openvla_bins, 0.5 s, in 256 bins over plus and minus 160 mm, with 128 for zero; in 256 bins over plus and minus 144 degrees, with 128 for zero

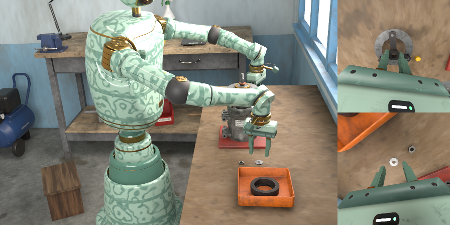R 328 142 1496, 5 92 40, -90 -13 41, 46. L 411 -77 1935, 8 92 39, -58 36 -73, 25. Base. Camera 797, -7 -91 -40

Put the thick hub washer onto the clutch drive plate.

128 128 128 128 128 128 108 106 67 59 129 145 135 35 128 128 128
